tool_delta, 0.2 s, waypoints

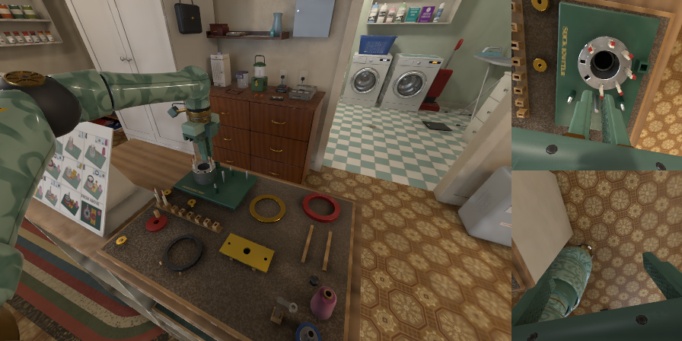R 448 239 24, -1 100 -1, 91 0 -41, 110. L -156 332 522, 0 100 0, 48 0 88, 14. Base. Camera 471, 0 60 80, 100 0 0

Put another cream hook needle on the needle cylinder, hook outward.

R500500500500501500500 L517447506500500558500 B500500500
